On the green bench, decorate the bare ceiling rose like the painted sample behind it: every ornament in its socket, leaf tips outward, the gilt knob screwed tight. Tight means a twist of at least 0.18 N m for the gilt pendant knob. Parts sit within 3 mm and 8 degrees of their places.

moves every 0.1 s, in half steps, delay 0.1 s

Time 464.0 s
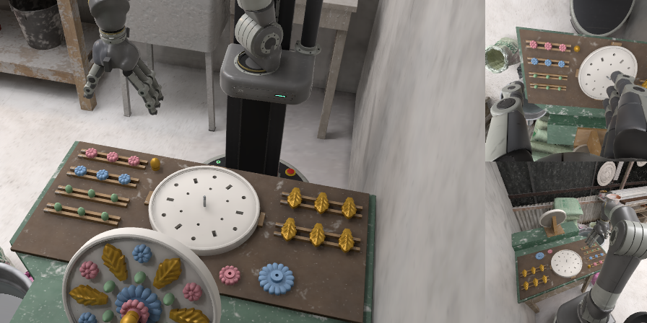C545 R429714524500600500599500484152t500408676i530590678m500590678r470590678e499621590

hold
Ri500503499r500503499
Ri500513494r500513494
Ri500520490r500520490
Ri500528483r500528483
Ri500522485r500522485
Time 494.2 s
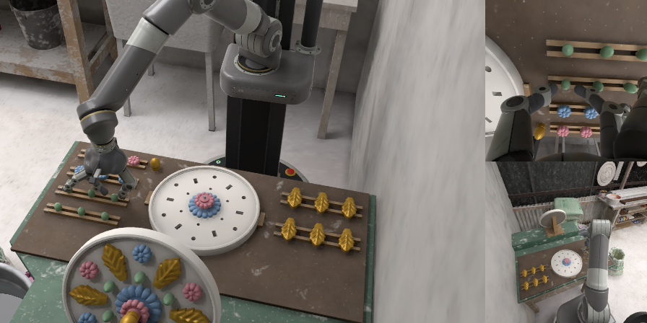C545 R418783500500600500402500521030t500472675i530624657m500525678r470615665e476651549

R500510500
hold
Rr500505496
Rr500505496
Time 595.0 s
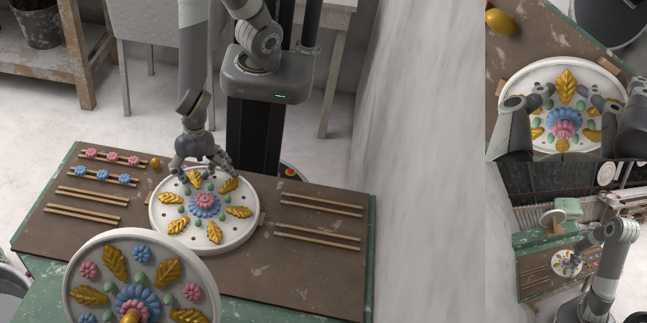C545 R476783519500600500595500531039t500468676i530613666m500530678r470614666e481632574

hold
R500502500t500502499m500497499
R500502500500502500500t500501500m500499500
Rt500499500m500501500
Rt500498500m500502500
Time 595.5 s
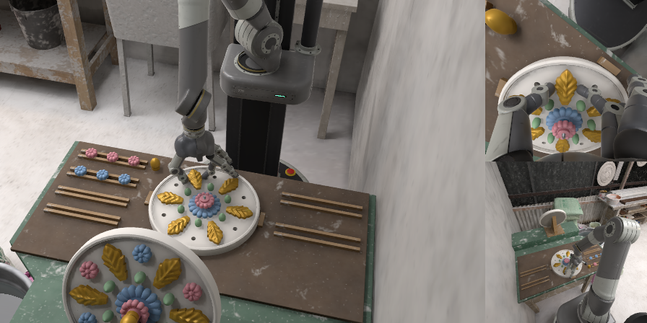C545 R476783519500600500595500530039t500467676i530613666m500530678r470614666e481632574

Rt500496500m500504500
R500500500t500495500m500505500
R500486500t500493500i500506496m500508500r500505496
R500470500t500495500i500509494m500507500r500508494
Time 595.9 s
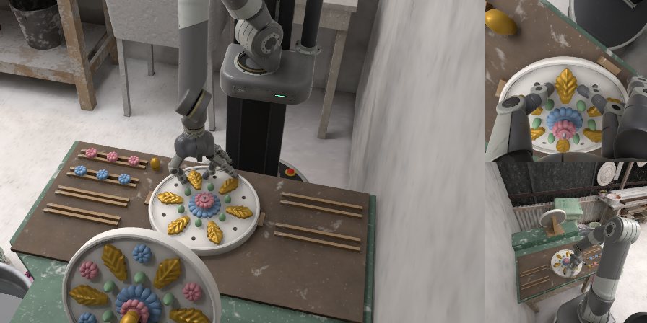C545 R476782519500600500595500530049t500463676i530614665m500535678r470614665e482632575

R494456501500506500500t500498500i500509493m500503500r500509493
R484456500500516500500i500505495r500506495
R458472498500538500500i500504497m500499500r500503497
R431490499502562499500i500504496
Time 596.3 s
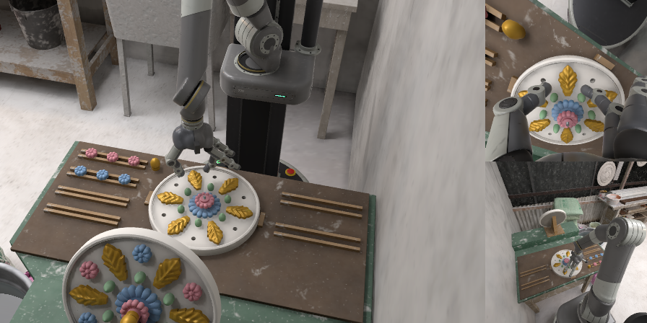C545 R473774519500600499598500520054t500461676i530621660m500538678r470623659e485628581

R410500501502582499500i500504496m500499500r500503497
R397502499500594500500i500502498r500505496
R393500499500598500500
R391500500501598502500r500503497
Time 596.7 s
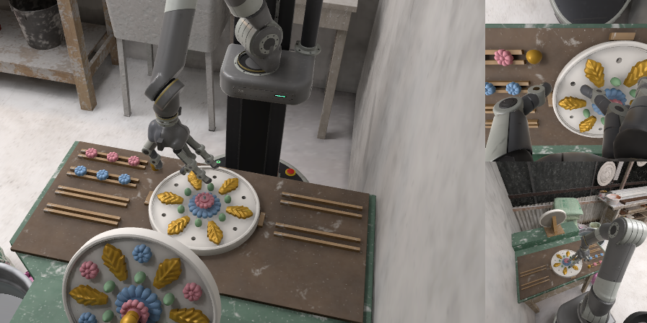C545 R453774519501600500590499456053t500461676i530625657m500538678r470623658e479632579

R394500501501596502500
R402500499501590502500
R418502499499574503500
R440506498499554503500
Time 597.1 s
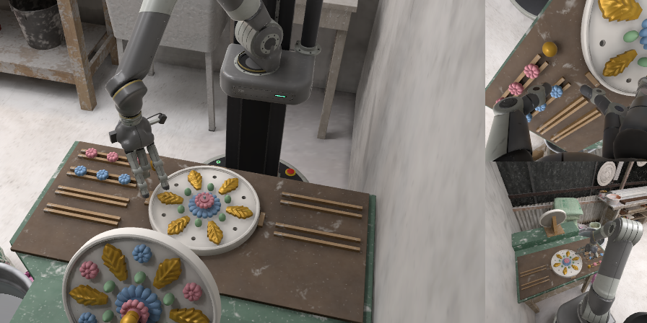C545 R429774519501600500537500407053t500461676i530625657m500537678r470625657e473637574

R468514499500530500500
R489520501500510500500
R498514501499502503500
hold
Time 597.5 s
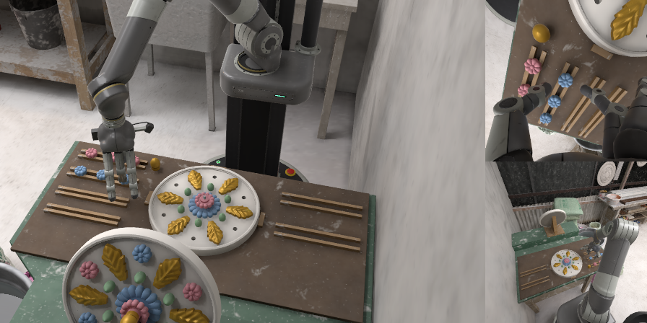C545 R423777519501600500518500402053t500461676i530625657m500537678r470625657e471639572

hold
hold
R498510501t500504500m500496500
R498522501t500505500m500495500
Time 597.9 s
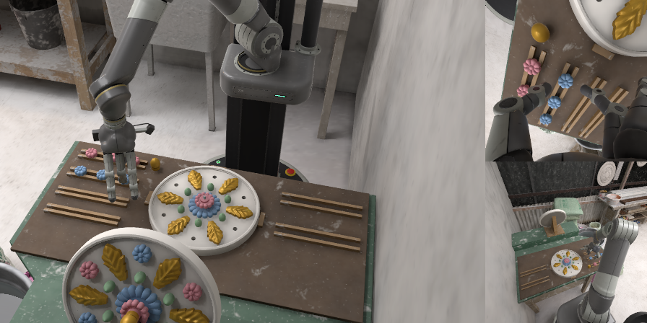C545 R423778519500600500518500402052t500461676i530625657m500537678r470625657e471640572

R499530498m500495500
R499532498t500501500m500498500
R500526500t500502500i500496504m500496499r500496504
R500518500i500499501m500498500r500499501
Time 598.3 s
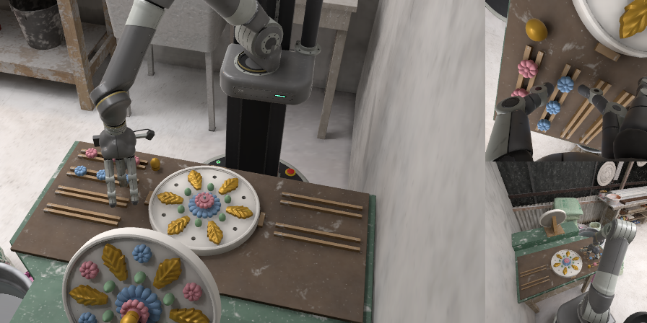C545 R423785519500600500518500402044t500465676i530625657m500532678r470625657e468643569

Rt500502500i500496504m500497500r500496504
Ri500501499m500500501r500501499
R500500500i500503497m500501500
Ri500503497m500501500
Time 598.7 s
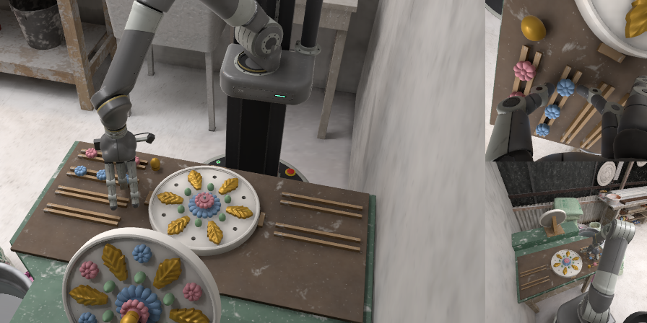C545 R423786519500600500518500402040t500466676i530622659m500530678r470622659e467643569

Rt500504500m500495500
Rt500505500m500495500
Rm500495500
Rt500504500m500495500
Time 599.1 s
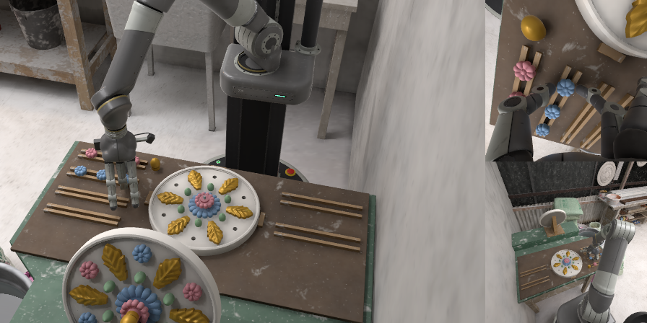C545 R423786519500600500518500402032t500471676i530624657m500526678r470625657e467643569

Rt500504500m500495500
Rt500501500m500498499
Rt500503499i500497502m500494498r500498502
Rt500506498i500493506m500490496r500494505
Rt500507497i500493506m500488496r500493506
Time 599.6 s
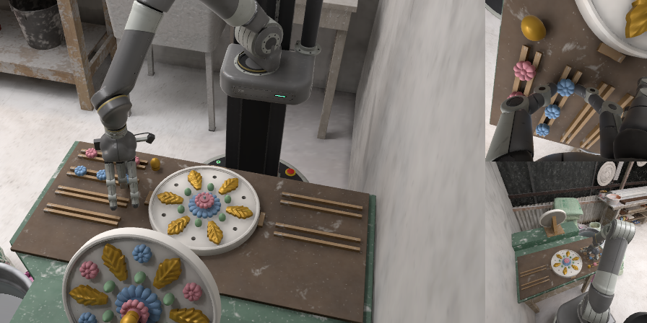C545 R423786519500600500518500402030t500471676i530623658m500525678r470624658e467643569

Rt500508498i500492506r500492506
R500498500i500492506r500492506
R500486500i500492506r500492506
R502468499i500492505r500492505
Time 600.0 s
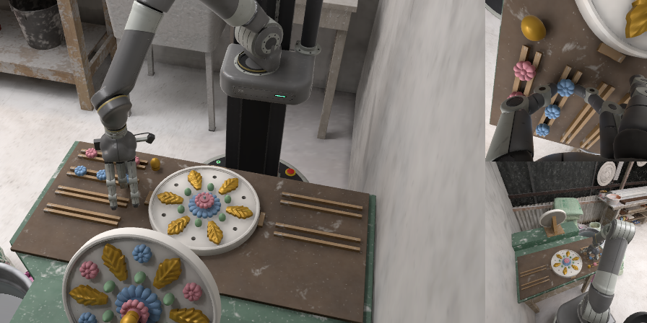C545 R423785519500600500518500402028t500472676i530612667m500524678r470613666e468643569

R509442500i500492505r500492505
R520426498i500492505r500492505
R550444491500498500500i500492505r500492505
R581472486502496499500i500492504r500493504
